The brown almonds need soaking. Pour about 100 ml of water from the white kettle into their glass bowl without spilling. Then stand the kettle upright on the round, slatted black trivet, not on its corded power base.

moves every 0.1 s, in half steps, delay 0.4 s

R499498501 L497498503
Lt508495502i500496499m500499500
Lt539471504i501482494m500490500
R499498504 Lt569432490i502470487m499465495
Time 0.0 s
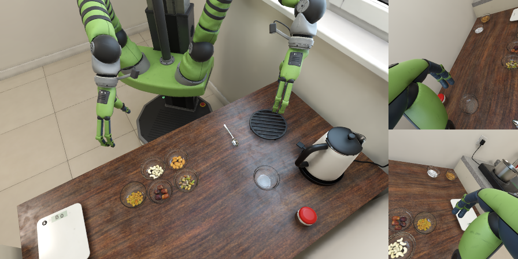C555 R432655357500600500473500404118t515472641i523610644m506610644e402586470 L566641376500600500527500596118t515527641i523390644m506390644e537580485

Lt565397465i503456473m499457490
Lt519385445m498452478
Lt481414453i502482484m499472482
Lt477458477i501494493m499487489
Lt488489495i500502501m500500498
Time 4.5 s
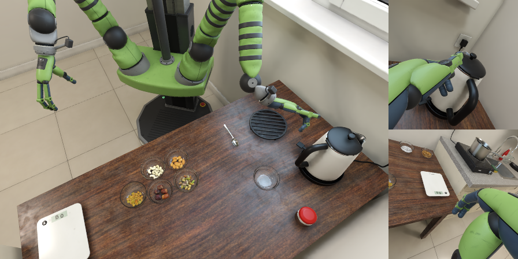C555 R371655396500600500473500404118t515472641i523610644m506610644e358580514 L586679360523556420406490466000t573388591i522420622m504416630e539583465

L511532483481444462500
L513530484478446459500
L511530486478450459500
R500500503 L510528487478454459500
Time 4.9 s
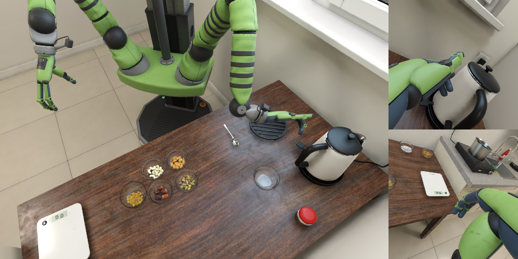C555 R371655396500600500473500404118t515472641i523610644m506610644e358580514 L590685358556543430424495436000t573388591i522420622m504416630e536590441

L508524489481462465500
L508518491484472473500
L506510494489482480500
L504504499493490490500
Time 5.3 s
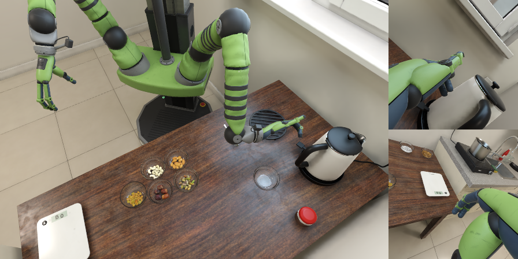C555 R371655396500600500473500404118t515472641i523610644m506610644e358580514 L594690356585518450449501414000t573388591i522420622m504416630e529604417

hold
hold
hold
hold
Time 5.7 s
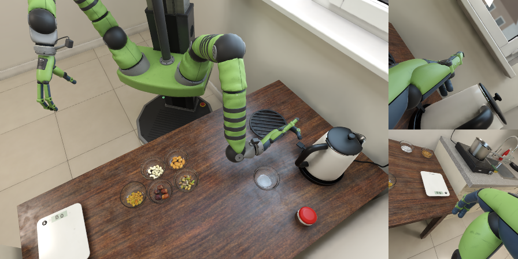C555 R371655396500600500473500404118t515472641i523610644m506610644e358580514 L596692355593501464464500407000t573388591i522420622m504416630e525618405

hold
R499498504 L499496504
R499496504
hold
L500496503
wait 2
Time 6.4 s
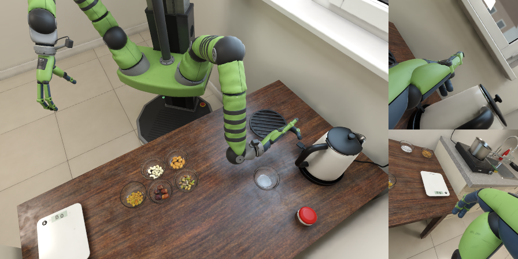C555 R371655396500600500473500404118t515472641i523610644m506610644e358580514 L596692355594500465465500406000t573388591i522420622m504416630e525619404

hold
L510498484
L521496467
L529496453
L534496449
L528496449
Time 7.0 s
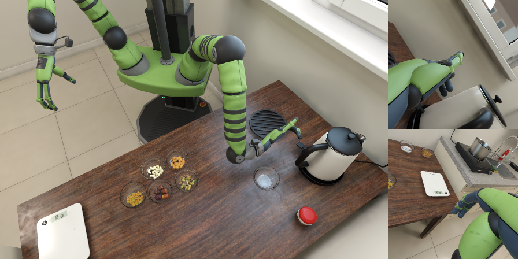C555 R371654397500600500473500404118t515472641i523610644m506610644e358580514 L596692355594500465465500406000t573388591i522420622m504416630e525619404

L524496450
L518498453
L512498456i500508494m500509493
L507498459
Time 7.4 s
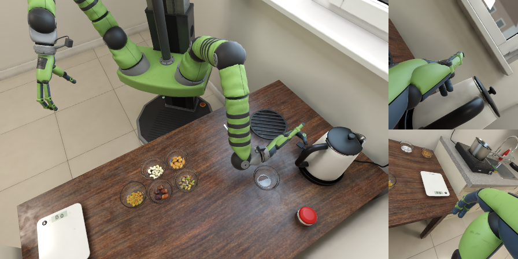C555 R371654397500600500473500404118t515472641i523610644m506610644e358580514 L601691349594500465465500406000t573388591i522420622m504416630e526623402

L504498465t499499500i500508495m500508494
L505496477t497498500i499506496m500507496
L510498490t495497499i499507496m500508496
L513498501t496498499i499508495m500509494
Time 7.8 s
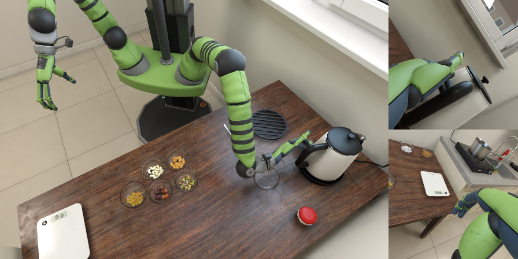C555 R371654397500600500473500404118t515472641i523610644m506610644e358580514 L604691340594500465465500406000t573388591i522424619m504421626e527628399

L517496506i500509494m500509493
L518496507t497499500i500509493m500509492
L518496507t495498499i500507493m500508493
L516498507i500506494m500507493
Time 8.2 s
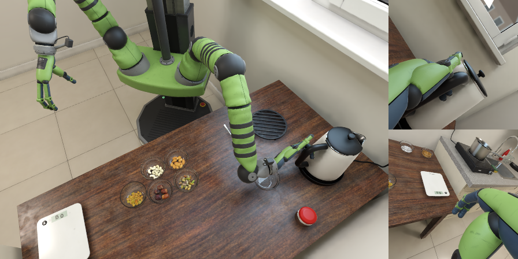C555 R371654397500600500473500404118t515472641i523610644m506610644e358580514 L605691336594500465465500406000t571386591i522432614m504430621e526631397

L514498506t496499499i500506494m501506493
L511498506t496499499i500505494m501505493
L511498506t496499499i500504494m500505493
L509498506i500504494m500504494
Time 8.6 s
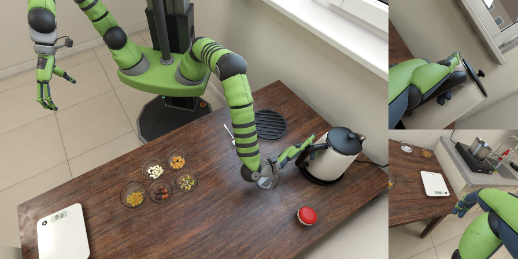C555 R371654397500600500473500404118t515472641i523610644m506610644e358580514 L609691337594500465465500406000t565384590i521443605m504442610e528631398

Lt499500500i500504494m500504493
L503496503i500503494m500504493
Lt501500500i500503494m500503494
Li500502494m500503494
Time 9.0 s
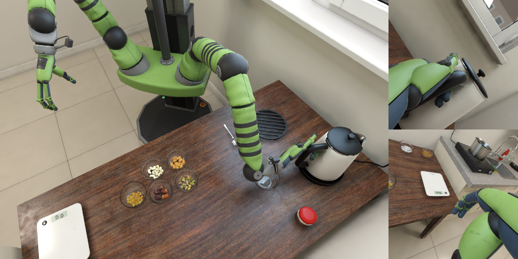C555 R371654397500600500473500404118t515472641i523610644m506610644e358580514 L610691337594500465465500406000t561383589i522449598m505448602e529631398

L501498504i500502494m500502494
Li500502494m500502494
Li500502494m500502494
Li500501494m500501494
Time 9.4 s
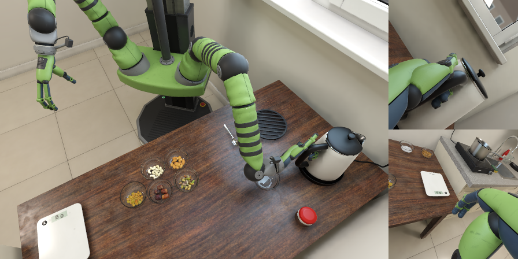C555 R371654397500600500473500404118t515472641i523610644m506610644e358580514 L611691337594500465465500406000t560382589i521453589m505453593e529631398

L500498503i500501495m500501494
Lt502501501i500501495m500501495
Lt506502502m500501496
Lt509504502i500500496m500500496
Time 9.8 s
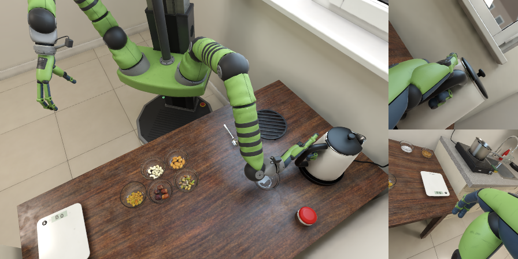C555 R371654397500600500473500404118t515472641i523610644m506610644e358580514 L612691338594500465465500406000t560382588i521456583m505456585e529631398

Lt510505502i500500496m500500496
L501498504t508504501
Li501500497m500500497
Li501500496m500500496
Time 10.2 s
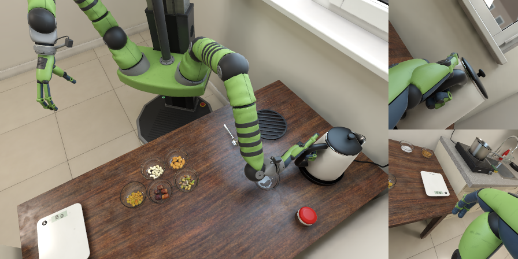C555 R371654397500600500473500404118t515472641i523610644m506610644e358580514 L612691338594500465465500406000t564383590i521458578m505457580e529631398

Lm500500496
Li500500495m500500495
L501496504i500500495m500500495
Li500499495m500499495
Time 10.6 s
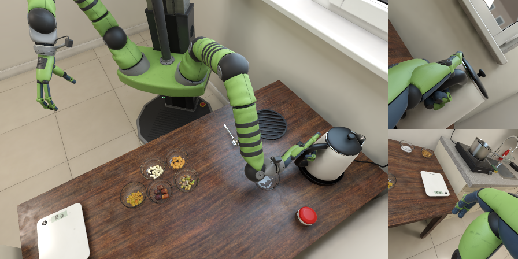C555 R371654397500600500473500404118t515472641i523610644m506610644e358580514 L612691338594500465465500406000t572387591i522459575m505458577e529631398

Li500499495m500499495
Li500499495m500499495
L501498501m500499495
L501498501i500499496m500499495
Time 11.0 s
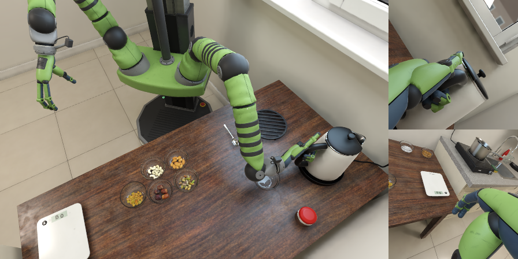C555 R371654397500600500473500404118t515472641i523610644m506610644e358580514 L612691338594500465465500406000t573387591i522459570m505460572e529631398

Li500499496m500499495
Li500499496m500498495
Li500499496m500498496
Li500499496m500498495
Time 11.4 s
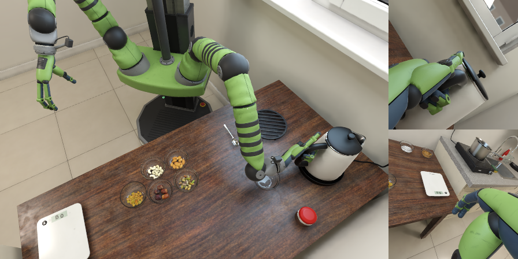C555 R371654397500600500473500404118t515472641i523610644m506610644e358580514 L612691338594499465465500406000t574388591i522460567m505461567e530631398

Li500499496
Li501499496m500498495
L499498501i501499496m500498495
L500496503500500497500i500498496
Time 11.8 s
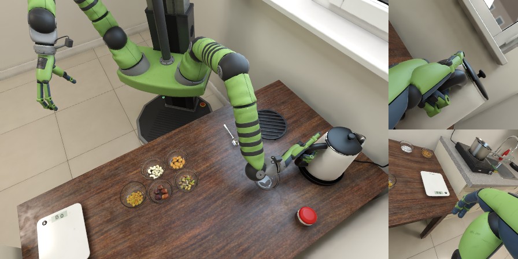C555 R371654397500600500473500404118t515472641i523610644m506610644e358580514 L613691338594500465465500406000t574388591i522461566m505461563e530631398

L503492503497500492500i500498496m500498495
L503488503494500486500i500498496
L503482503490500479500i500498496m500498495
L503474503489500475500i500498496
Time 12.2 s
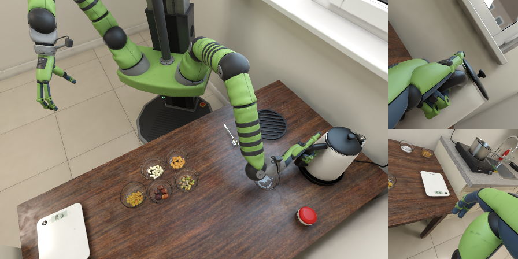C555 R371654397500600500473500404118t515472641i523610644m506610644e358580514 L613691338594500465465500406000t575389591i522462564m505462559e530631398

L501464504487500470500i500498496
L500454503487500470500
L499444504490500473500
L497434503491500477500t496498500m500496499
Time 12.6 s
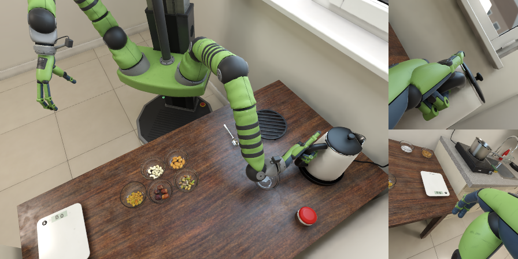C555 R371654397500600500473500404118t515472641i523610644m506610644e358580514 L613690339593492465465500406000t575389591i522463562m505463557e529633397

L497428503496500482500t493497499
L499422504498500487500t493497499
L499418504t494497499
L501426504t494498499
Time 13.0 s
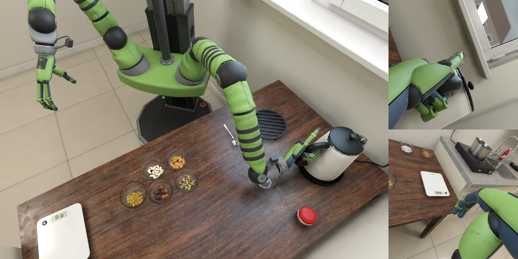C555 R371654396500600500473500404118t515472641i523610644m506610644e358580514 L613682339590473467465499406000t574388591i522464560m505465553e528636395

L500436503t495498499
L500452503
L499468501t498499500
hold
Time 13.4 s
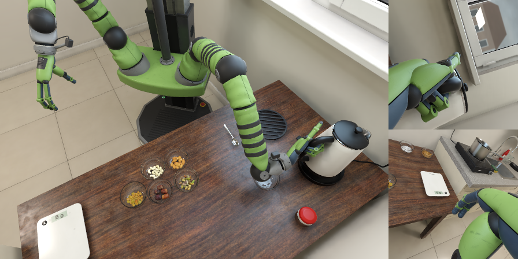C555 R371654397500600500473500404118t515472641i523610644m506610644e358580514 L613672339589467468465498406000t566385590i523464560m506465553e527632397

Lt499500500
L500492503504500496500
L500492503506500494500
hold
